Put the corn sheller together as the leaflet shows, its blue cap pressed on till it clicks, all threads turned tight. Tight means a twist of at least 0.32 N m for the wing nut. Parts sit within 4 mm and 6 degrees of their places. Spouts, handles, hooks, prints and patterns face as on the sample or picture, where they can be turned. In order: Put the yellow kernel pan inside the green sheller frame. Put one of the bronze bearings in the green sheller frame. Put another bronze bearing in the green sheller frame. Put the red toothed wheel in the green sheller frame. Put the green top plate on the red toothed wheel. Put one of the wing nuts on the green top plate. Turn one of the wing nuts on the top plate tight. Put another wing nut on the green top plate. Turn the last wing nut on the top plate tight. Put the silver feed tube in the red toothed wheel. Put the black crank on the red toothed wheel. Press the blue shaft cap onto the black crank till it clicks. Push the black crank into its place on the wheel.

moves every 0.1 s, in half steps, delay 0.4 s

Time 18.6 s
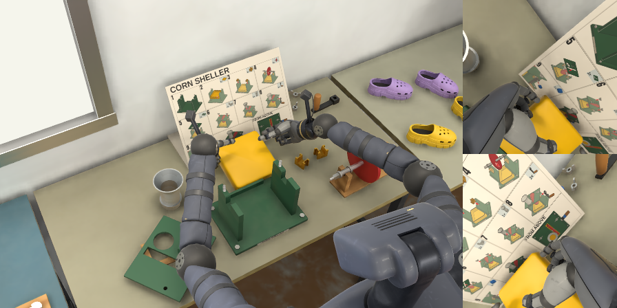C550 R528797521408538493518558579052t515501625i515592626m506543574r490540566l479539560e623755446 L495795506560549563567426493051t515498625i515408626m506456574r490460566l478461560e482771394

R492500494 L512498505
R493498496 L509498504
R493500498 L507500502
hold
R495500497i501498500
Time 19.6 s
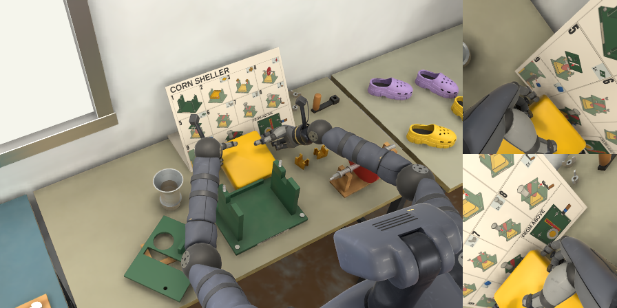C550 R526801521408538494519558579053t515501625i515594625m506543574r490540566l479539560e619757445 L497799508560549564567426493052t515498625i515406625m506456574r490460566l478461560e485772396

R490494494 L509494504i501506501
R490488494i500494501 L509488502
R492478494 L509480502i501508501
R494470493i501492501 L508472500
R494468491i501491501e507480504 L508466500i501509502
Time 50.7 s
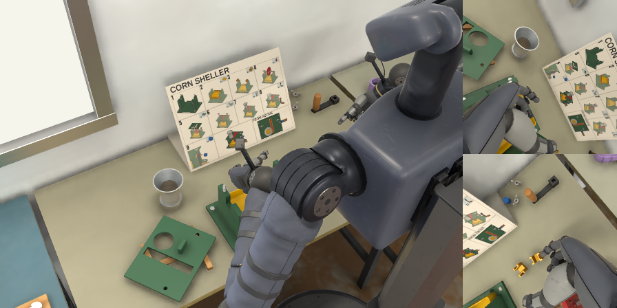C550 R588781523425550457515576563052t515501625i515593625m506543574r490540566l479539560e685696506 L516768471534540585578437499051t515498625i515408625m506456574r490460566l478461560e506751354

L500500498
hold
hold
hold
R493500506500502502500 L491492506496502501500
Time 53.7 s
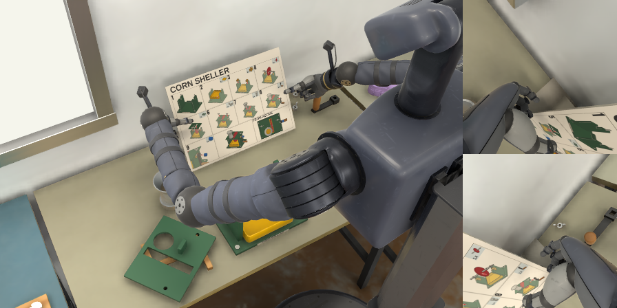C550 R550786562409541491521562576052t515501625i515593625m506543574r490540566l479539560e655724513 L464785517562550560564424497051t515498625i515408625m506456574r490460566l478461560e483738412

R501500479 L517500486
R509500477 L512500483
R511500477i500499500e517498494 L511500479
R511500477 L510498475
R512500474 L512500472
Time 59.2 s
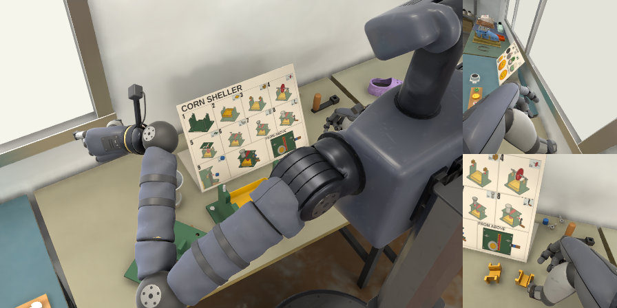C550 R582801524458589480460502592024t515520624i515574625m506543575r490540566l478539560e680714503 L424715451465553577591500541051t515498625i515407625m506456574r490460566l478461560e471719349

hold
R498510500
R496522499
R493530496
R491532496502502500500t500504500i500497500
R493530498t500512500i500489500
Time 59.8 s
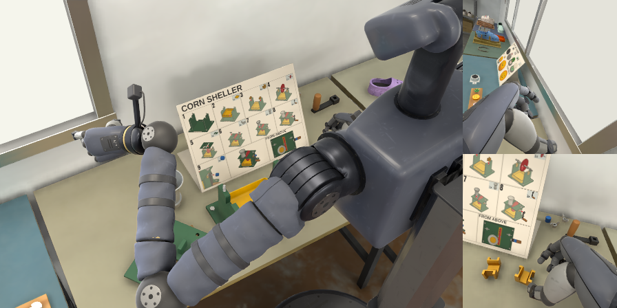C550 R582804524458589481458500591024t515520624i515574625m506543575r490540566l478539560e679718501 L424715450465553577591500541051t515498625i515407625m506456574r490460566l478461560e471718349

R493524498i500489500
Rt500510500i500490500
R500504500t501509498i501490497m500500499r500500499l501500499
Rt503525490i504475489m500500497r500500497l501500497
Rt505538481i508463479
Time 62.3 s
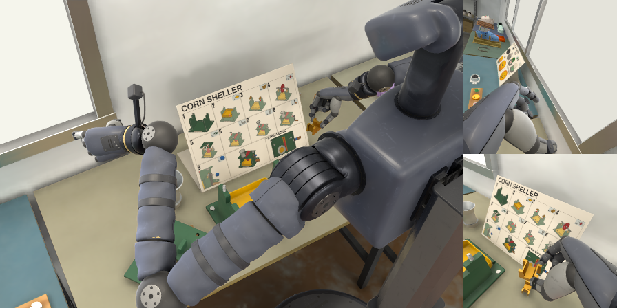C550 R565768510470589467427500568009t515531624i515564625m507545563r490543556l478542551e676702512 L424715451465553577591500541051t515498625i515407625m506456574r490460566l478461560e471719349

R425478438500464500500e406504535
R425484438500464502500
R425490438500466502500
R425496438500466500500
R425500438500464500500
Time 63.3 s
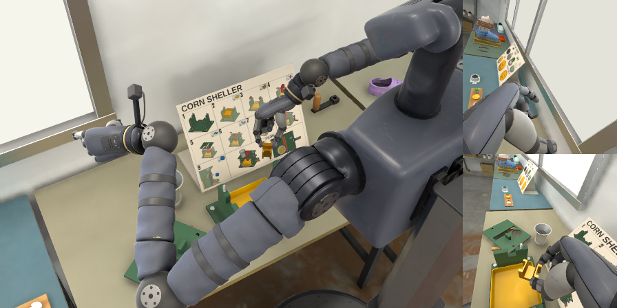C550 R525756476498589455400500505009t515531624i515564625m507545563r490543556l478542551e627705528 L424715451465553577591500541051t515498625i515407625m506456574r490460566l478461560e471719349

R443540454500466502500
R453550460500468502500
R463554468500470502500
R477544481500476502500
R489528490500486502500
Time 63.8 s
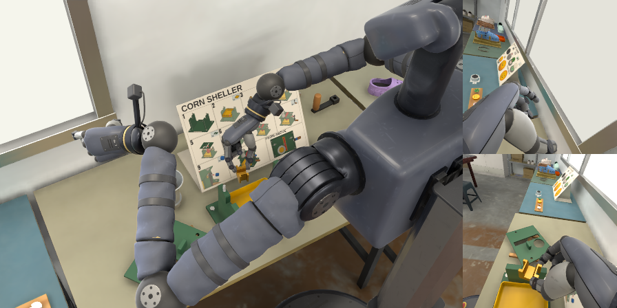C550 R507763460514589456404501471009t515531624i515564625m507545563r490543556l478542551e599710521 L424715451465553577591500541051t515498625i515407625m506456574r490460566l478461560e471719349

R498514499500494500500
hold
hold
hold
R500508500498500499500
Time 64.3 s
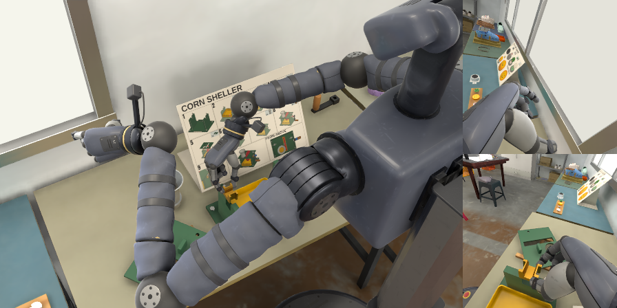C550 R500775454522589460413500451009t515531624i515564625m507545563r490543556l478542551e585718508 L424715450465553577591500541051t515498625i515407625m506456574r490460566l478461560e471719349

R500516498495502497500
R500518498495502497500
R500516500
R500512500500500498500
R502512500
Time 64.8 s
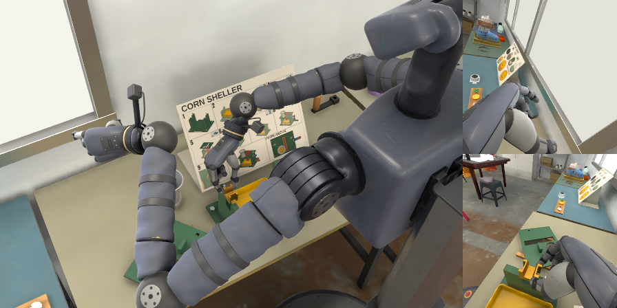C550 R500776454523588459413500451009t515531624i515564625m507545563r490543556l478542551e584719507 L424715450465553577591500541051t515498625i515407625m506456574r490460566l478461560e471719349

R502512500
hold
hold
R502506500
R502504500t502531487i506469486
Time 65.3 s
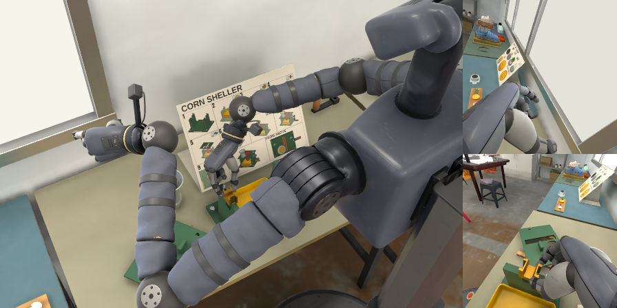C550 R500779454524587457412500452009t516530624i515564625m507545563r490543556l478542551e584721505 L424714451465553577591500541051t515498625i515407625m506456574r490460566l478461560e471719349

Rt501511497i502489497
Rt500499500i500501500
R504504499t500498500i500502500
Rt500497500i500503500
R502502500t500496500i500503500
Rt500492500i500507500m500499505r500498504l500498504
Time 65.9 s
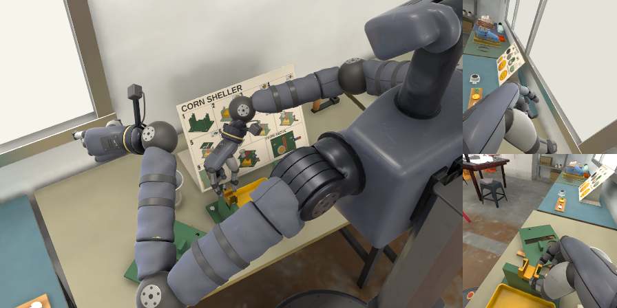C550 R500779454524587457412501452010t516529624i515564625m507545563r490543556l478542551e584721505 L424715451465553577591500541051t515498625i515407625m506456574r490460566l478461560e471719349

Rt499494500m500498507r500499503l500499503
Ri500503500m500498507r500498507l501498506
Rt499499500m500500506l501500503
R500498500m500500505r500500504l500500503
R500490500r500500502l500500502e498488507
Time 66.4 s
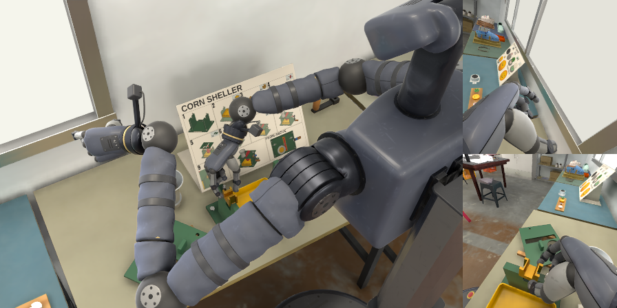C550 R500779454524587457412501452020t516523624i515571625m507545565r490542558l478541553e584722505 L424715450465553577591500541051t515498625i515407625m506456574r490460566l478461560e471719349

R500482500500500502500t500504500i500497500r500500503l500499503
R501476498507500504500i500496500l501499502
R505476495516500508500t500504500i500496500
R506484492524498513500t500503500i500496500
R506492490526498514500t500503500i500496500
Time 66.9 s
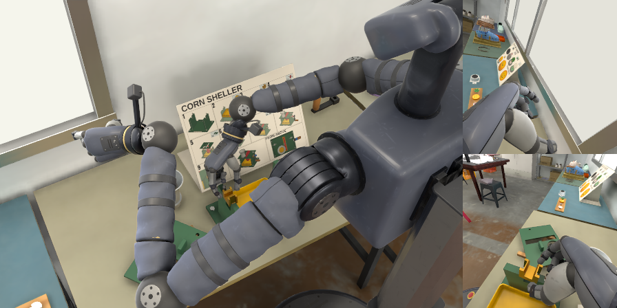C550 R500778454524587457412501452022t515521624i515573625m507543574r490541564l478540558e584721506 L424715450465553577591500541051t515498625i515407625m506456574r490460566l478461560e471719349

R505496488527500516500t500503500i500496500
R508496490527500516500t500503500i500496500
R508496490529498516500t500504500i500496500
R508498490528498514500i500496500e489472505
R506498490521500511500t500504500i500495500e490480502
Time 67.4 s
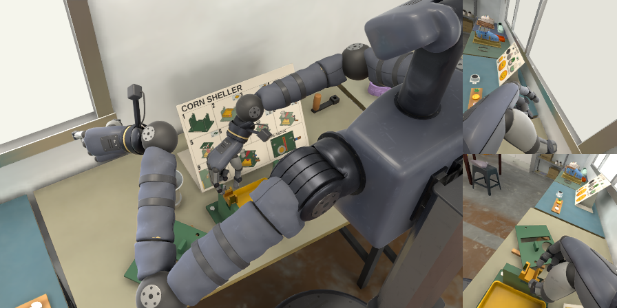C550 R501774453515596475413501451014t515526624i515566625m507543574r490541566l479539559e585714511 L424715451465553577591500541051t515498625i515407625m506456574r490460566l478461560e471719349

R502500493515500509500t500503500i501495500
R501508498510500506500t500503500i501495500
R502518500t499504500
R500526500t500504500
R500528500t500504500
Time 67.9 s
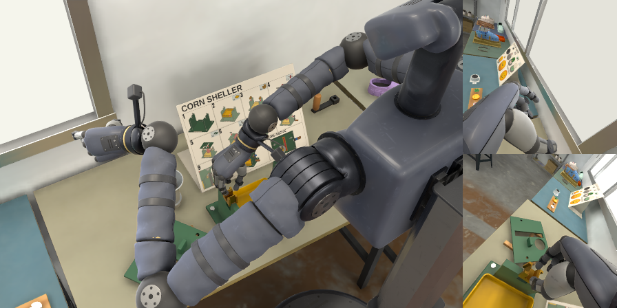C550 R502773451502600498413501451005t515531624i516560625m507543574r490541566l479539559e583707513 L424715450465553577591500541051t515498625i515407625m506456574r490460566l478461560e471719349

R500528500t501506498i501492497m500500499r500500499
R500530502t501513495i502485494m500500497r500500497l500500497
R502534501t501516494i503483493l501500497
R502536500t501515495i502489496m500500497r500500497
R498538500t502516494m500500497r500500497l501501498
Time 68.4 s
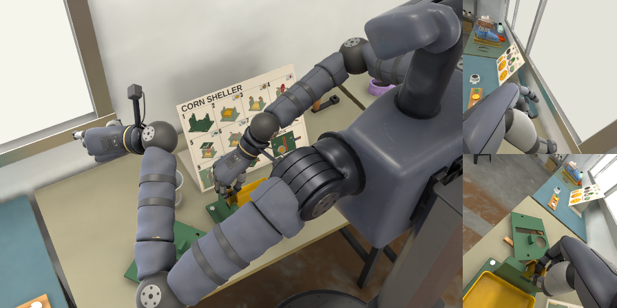C550 R502779451500600500413500451000t515537624i516556625m507543574r490541566l479539559e583710512 L424715451465553577591500541051t515498625i515407625m506456574r490460566l478461560e471719349

R499542502t502517494i501490496m500500497l500500498
R500542502t502518493i501490495m500500497r500500497l500500498
R500542502t502515495i501493497m500500497r500500497l500500498
R502548501t501511496i500498499m500500497l500501498
R504554499t499509497i497501500m500500497r500501497l500501498
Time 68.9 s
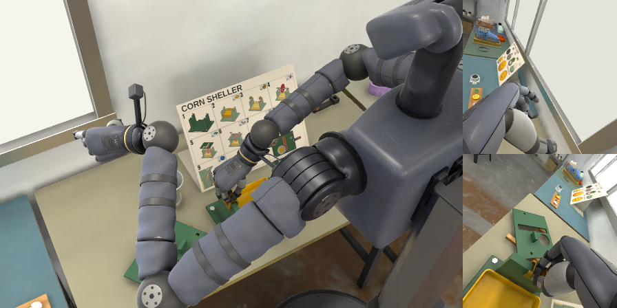C550 R502785451500600500413500451000t515537624i518546622m507543569r490541562l479540556e583714510 L425714450465553577591500541051t515498625i515407625m506456574r490460566l478461560e471719349

R503556503t501508498i499503501l500501498
R490504502500500498500t502512497i500499500m500501498
R490504502t502515496i500497499r499501499l500501499
Rm500501499
Rt501513496i501497498 L500498500
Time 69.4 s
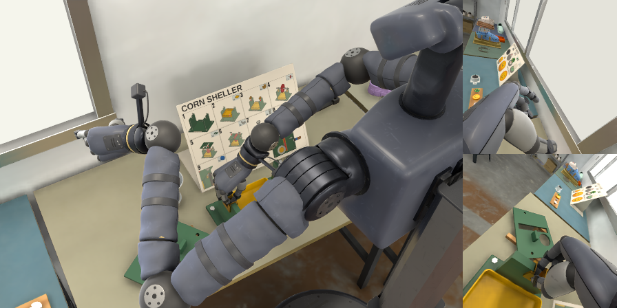C550 R502787450499600500413499451000t514535623i518544621m507544565r490541558l479540553e583715509 L426714450465553577591500541051t515498625i515407625m506456574r490460566l478461560e471719349

Rt500508498i500499500
Rt500500501i498509503m499499511r500498509l501498508
R499500502
R501488504t501497501i499510502
R505470505t500487501i498518501m500500502
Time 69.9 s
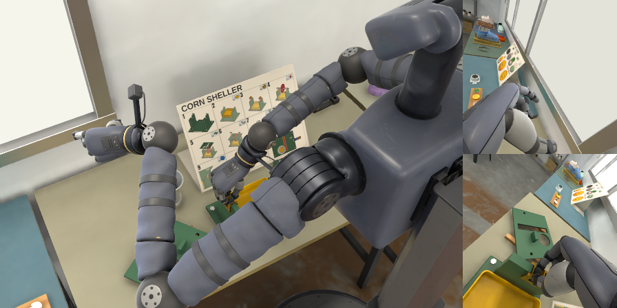C550 R501786450500600500413500451000t515537623i518548623m507545563r490542556l478541551e583715509 L425714450465553577591500541051t515498625i515407625m506456574r490460566l478461560e471719349

R508450508t499478500i499520500m500500501r500500501l500500501
R511442526i499515500
R509442545498500499500t500492499e519448535
R515456568500500498500t500500499i500501500
R523474587501500498500t500503500
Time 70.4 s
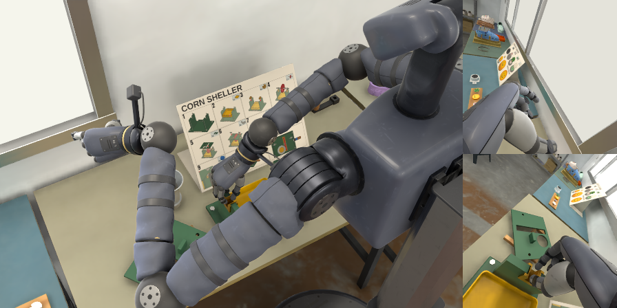C550 R501782451499600500413500451008t515530625i516563626m506544574r490540565l479539559e584714510 L424715450465553577591500541051t515498625i515407625m506456574r490460566l478461560e471719349

R533492593502498493500
R541506591505498486500
R548516587504496483500
R555524581500492482500
R560530576494490483500
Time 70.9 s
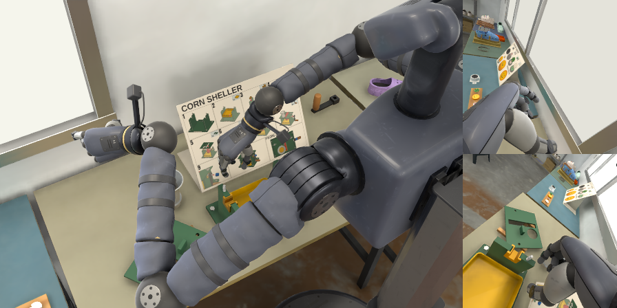C550 R507770471502600501413502451024t515519624i515574626m506544574r490540566l479539560e594701521 L424715451465553577591500541051t515498625i515407625m506456574r490460566l478461560e471719349

R563536571490488484500
R568540568487484489500
R573542562482482494500e552528504
R574544558481484498500
R575548554481486505500
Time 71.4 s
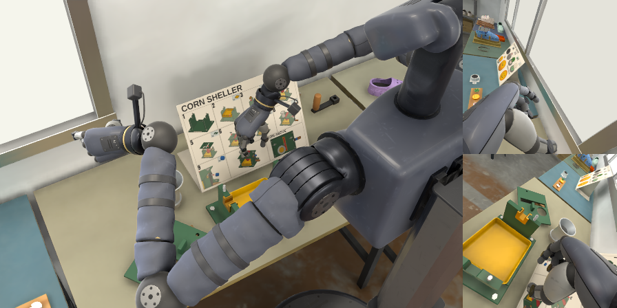C550 R521776491516599500417513445024t515520624i515574626m506544574r490540566l479539560e604701525 L424715450465553577591500541051t515498625i515407625m506456574r490460566l478461560e471719349

R575554547483488506500
R575558544489490507500
R564562534495494505500
R552566526e518522489
R533552517500500500500e506518490
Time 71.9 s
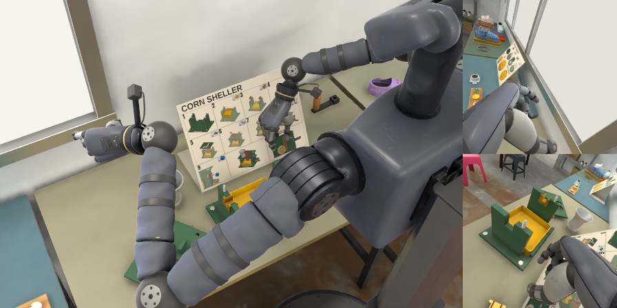C550 R541788507518597486426504432024t515520624i515574626m506544574r490540566l479539560e619710525 L424715451465553577591500541051t515498625i515407625m506456574r490460566l478461560e471719349

R519534510e502512493
R509518504e499508496
hold
hold
hold
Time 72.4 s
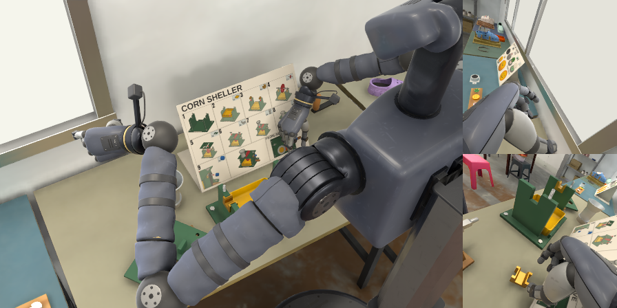C550 R555804514516597482429499430024t515520624i515574626m506544574r490540566l479539560e627718522 L424715451465553577591500541051t515498625i515407625m506456574r490460566l478461560e471718349

R500508498
R501518496
R503526495
R503528497t500504500i500495500
R503526497t500512500i500487500
R501520498501500498500i500487500
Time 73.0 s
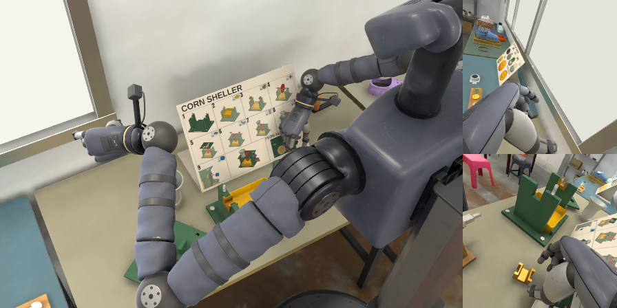C550 R556806514516597483429499430024t515520624i515574626m506544574r490540566l479539560e627719521 L424715451465553577591500541051t515498625i515407625m506456574r490460566l478461560e471718349

R501512498t500503500i500497499
R502504500500500500500t501512496i502487495m500500499r500500499l500500499
Rt503528489i505472488m500500497r500500497l501500497
R500500500t505541479i508460478
Rm500500497r500500497
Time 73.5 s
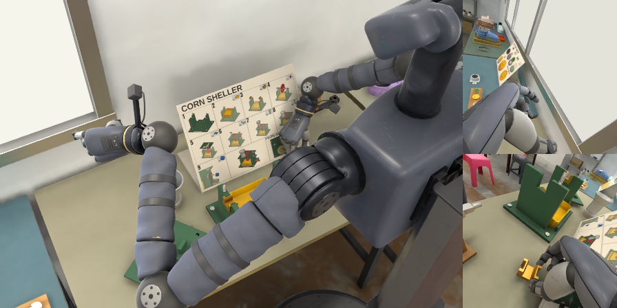C550 R557812514517597483429500430011t515528625i515565626m506543574r490540566l479539560e625723519 L424715451465553577591500541051t515498625i515407625m506456574r490460566l478461560e471718349

Rt505541479i508461478m500500497r500500497l501500498
R500498500t505540480m500500497l501500498
R500488500m500500497r500500497l500500498
R500476500m500500497r500501497l500500498
R500462500
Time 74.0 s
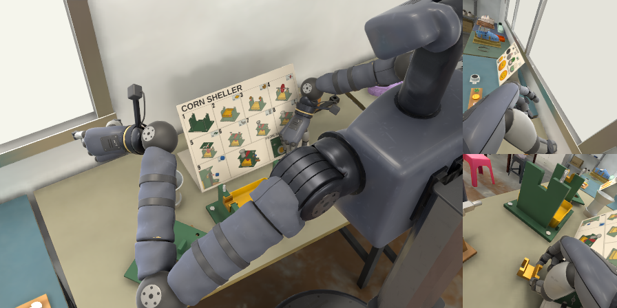C550 R557813513517597483429500430008t515530624i515563625m506544571r490540562l479539557e625723519 L424715451465553577591500541051t515498625i515407625m506456574r490460566l478461560e471718349

R500450498m500500497r500501497l500501498
R497436495e519462520
R493430487m500500497r500501498l500501498e517458520
R486422475e515460519
R481416464e512464516
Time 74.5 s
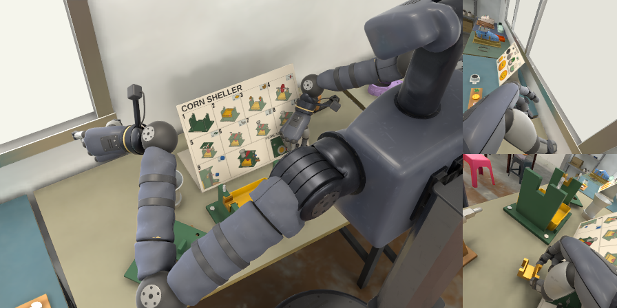C550 R557808513517597483429500430008t515530624i516563625m506544567r490541559l479539554e627721520 L424715451465553577591500541051t515498625i515407625m506456574r490460566l478461560e471719349

R474416455500506500500m500501499r500502499l500501499e508464515
R468422446500512500500e503464514
R466432438498518500500e500470510
R464440430498522500500e496472509
R467452424500524500500
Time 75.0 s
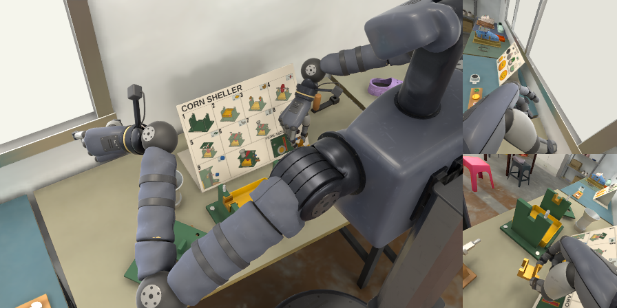C550 R554789508517597483429500430008t515530624i516563625m506544564r490542556l478541551e632711525 L424715451465553577591500541051t515498625i515407625m506456574r490460566l478461560e471719349

R468466419500524500500
R473494424498518499500
R478518437498510499500
R488528460
R495524481
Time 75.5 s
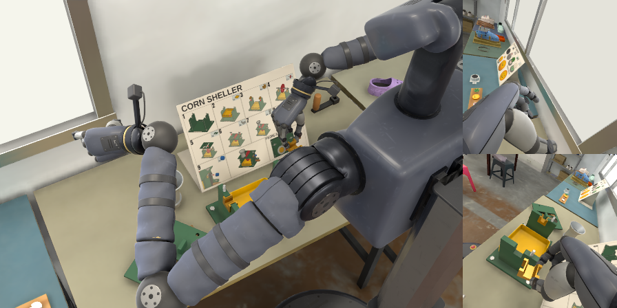C550 R544770488513597481417500445009t515530624i516563625m506545563r490543556l478542551e630701529 L424715451465553577591500541051t515498625i515407625m506456574r490460566l478461560e471719349

R501514494
hold
R500498500500502502500
hold
R500498500500500500500
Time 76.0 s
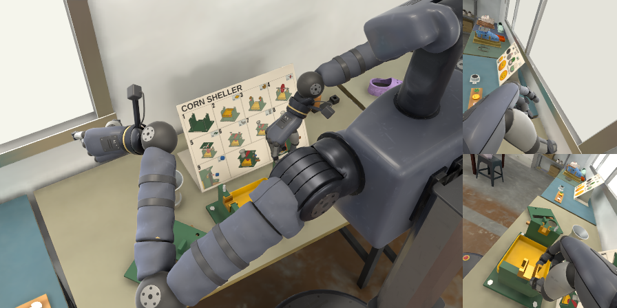C550 R540774476513597479413501450009t515530624i516563625m506545563r490543556l478542551e624705528 L424715450465553577591500541051t515498625i515407625m506456574r490460566l478461560e471719349

R500500500
R500508502495502497500
R501516504490504494500t507540479
R499518504493504496500
R500516502e493504498
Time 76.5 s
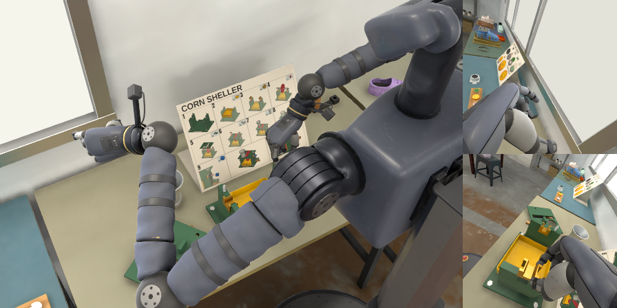C550 R540775476512597479413500451009t515530624i516563625m506545563r490543556l478542551e625705528 L424715451465553577591500541051t515498625i515407625m506456574r490460566l478461560e471719349

R500514500
R500510500
R502508500
hold
hold
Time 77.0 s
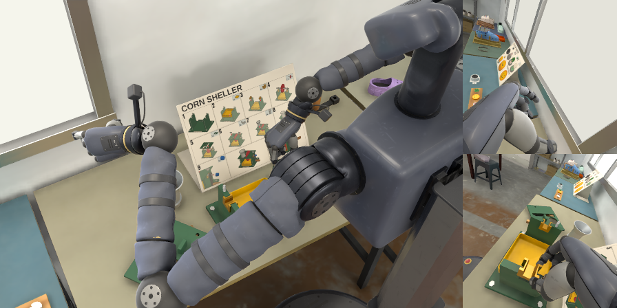C550 R540778477514596474412500453009t516531624i516564625m506545563r490543556l478542551e624707527 L424715451465553577591500541051t515498625i515407625m506456574r490460566l478461560e471719349

hold
R502502500t504531487i506469486
Rt501511497i501489497
Rt500499500i500501500
Rt500498500i501502500
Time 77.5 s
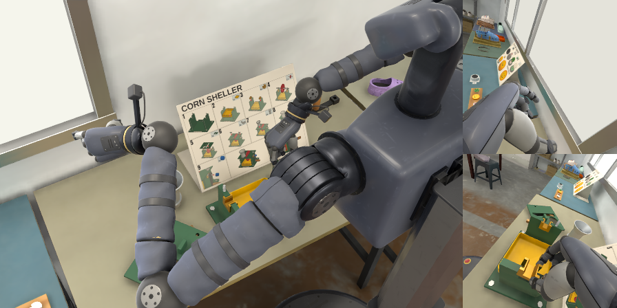C550 R540779477514596474412500453009t516531624i516564625m506545563r490543556l478542551e624707527 L424715451465553577591500541051t515498625i515407625m506456574r490460566l478461560e471719349

Rt501497500i501503500
Rt501497500i501503500
R500500500t500492500i500508500m500499505r500498504l500499504
Rt499494500i499506500m500500506l500499503
Ri499503500m500500506r500498507l501498506
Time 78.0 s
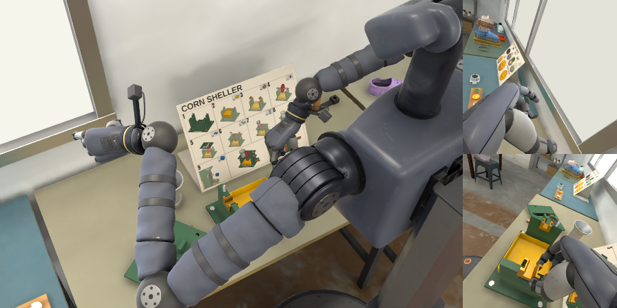C550 R540779476514596474412500453013t515528624i516566625m506545563r490543556l478542551e624707527 L424715450465553577591500541051t515498625i515407625m506456574r490460566l478461560e471719349

Rm500500506r500499504l500500503
R500498500m500499505r500500504l500501503
R500490500m500500502r500500502l500500502
R502480500t500504500i500497500m500500502r500499503l501499503
R505476495507500504500i500496500
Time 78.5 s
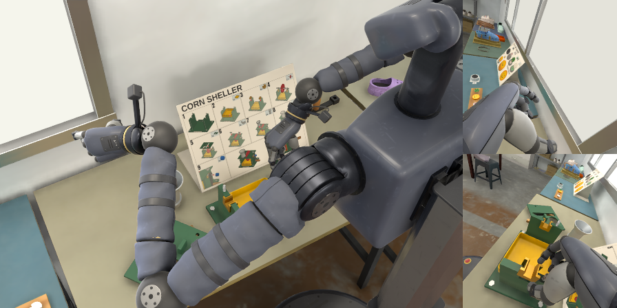C550 R540779476514596474412500453023t515521624i515573625m506544569r490541561l478540555e624708527 L424715450465553577591500541051t515498625i515407625m506456574r490460566l478461560e471719349

R507478488517498510500i500496500
R508484484524498513500t500503500i500496500
R510492483526498514500t500503500i500496500
R509494485524498515500i500496500
R507498488519498510500t500503500i500495500
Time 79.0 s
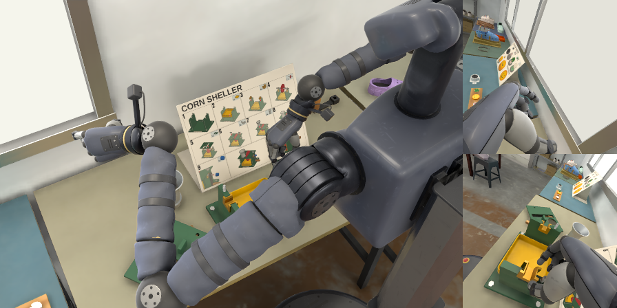C550 R540775476512597478412500453018t515524624i515570625m506544574r490540566l479539559e625705527 L424715451465553577591500541051t515498625i515407625m506456574r490460566l478461560e471719349

R502498493510498506500t500503500i500495500
R500502498t499503500i500495500
R500510502t499503500i500495500
R500518500t500503500i501495500
R500522500t500503500e495508497
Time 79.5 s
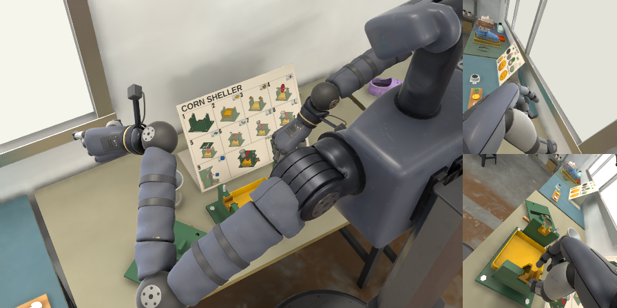C550 R542773473500600499413500451010t516528624i516563625m506544574r490540566l479539559e627704528 L424715450465553577591500541051t515498625i515407625m506456574r490460566l478461560e471719349

R500526500t500503500e495508497
R500528500t500503500i500499500
R502528500t500504500
R504528499
R502534500t501506499i501493498
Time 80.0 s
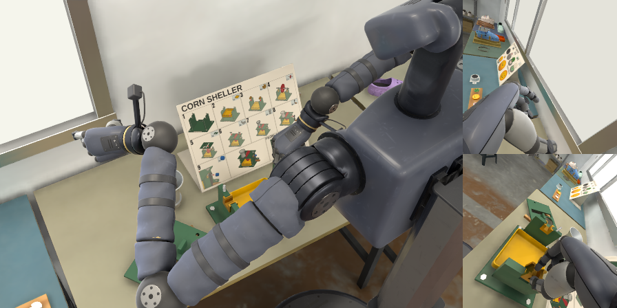C550 R542777473500600499413500451004t515532624i516557626m506544574r490540566l479539559e627706527 L424715451465553577591500541051t515498625i515407625m506456574r490460566l478461560e471719349

R500536502t503521492i504478491m500500498r500501498l500500498
R502536501t504533484i506468482m500500497r500500497
R502536500t504529486i505477487m500500497l501500497
R501534498t503525489i503484491m500500497r500500497
R502538500t502522491i502489494m500500497r500501498l501501498
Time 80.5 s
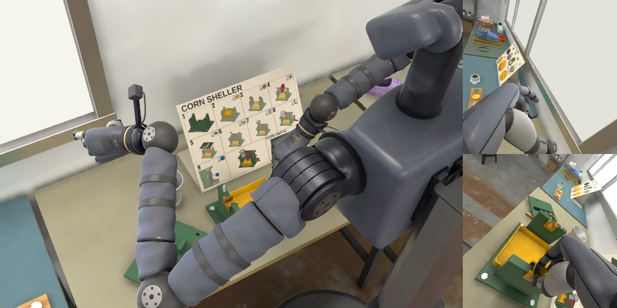C550 R542784473500600499413499451000t515535624i517553625m506544574r490540566l479539559e626709526 L425715450465553577591500541051t515498625i515407625m506456574r490460566l478461560e471718349

R502544501t502518493i502493496m500500497r500500497l501500498
R502546501t501515495i500496498m500500497r500500497l500500498
Rt500513496i499498499m500500497r499501498l500500498
Rt499516495i498497498m500500497r499501498l500500498
Rt502521493i501492496m500500497l500501498
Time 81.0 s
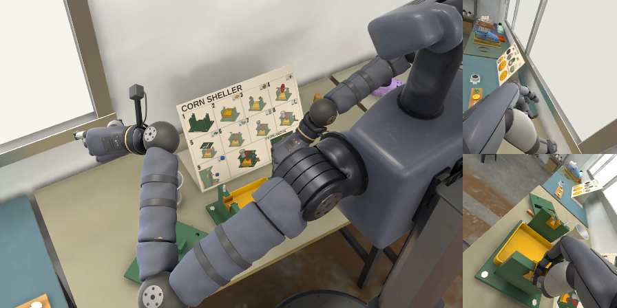C550 R541787473499600500413499451000t516536624i519544621m506544569r490541561l479540556e626712525 L425714450465553577591500541051t515498625i515407625m506456574r490460566l478461560e471718349

Rt503525490i502488493r500501498
R504534501t504527489i503485492m500501498l500501499
R502524501500500498500r500501499l500501499
R502504501t504527489l500501499
R502482501t504525490i503487493
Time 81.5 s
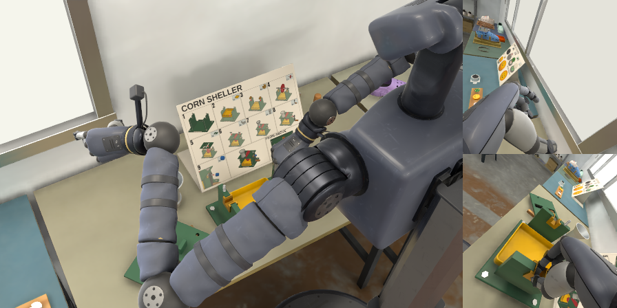C550 R541787473499600500413499451000t515535623i519544621m506544564r490542557l479540552e625712525 L425714450465553577591500541051t515498625i515407625m506456574r490460566l478461560e471719349

R502462500t503521492i502489494
R501450498t503515495i501495497m500500499r500501499l500501499e503470512
R502460500t502500501i498511503m500499509r500497509l501498507 L502498500
R500474502i498510503m500499507r500498507l501498505
R500486502m500499506
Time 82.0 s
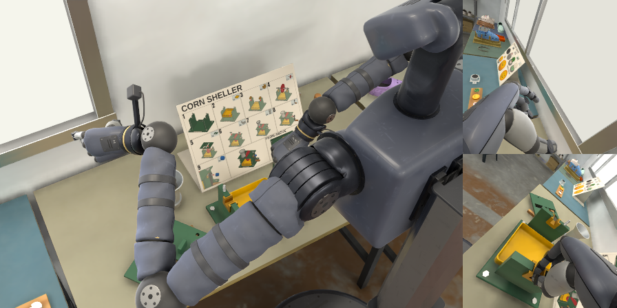C550 R542783473501600499413500451000t513538623i518545622m506545563r490543556l478542551e626710526 L424715451465553577591500541051t515498625i515407625m506456574r490460566l478461560e471719349

Rm500500502r500500502l500500502
R500500498m500500502r500500502
Rm500500502r500500502 L501500498
Rm500500502r500500502l500500502
Rm500500502r500500502
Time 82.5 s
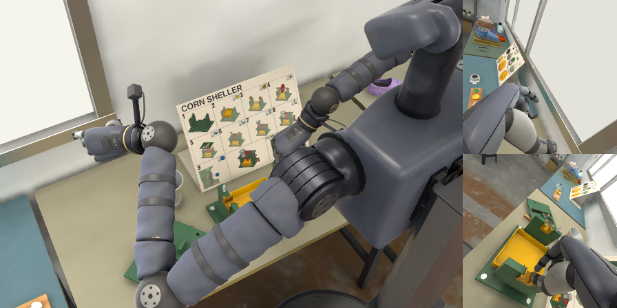C550 R542777473500600499413500451000t515538624i516556625m506544570r490541562l479540556e627706527 L424715451465553577591500541051t515498625i515407625m506456574r490460566l478461560e471719349

Rm500500502
Rt500495502i499508502m500500505r500499502
Rt499480503i499524503m499502520r500497512l501498505
R500500500t500463502i501534502m497522542r499508537l501500526
Rt500458498i504538498m497555546r497544553l497523546
Rt501468496i506528496m499554530r498562543l493559539
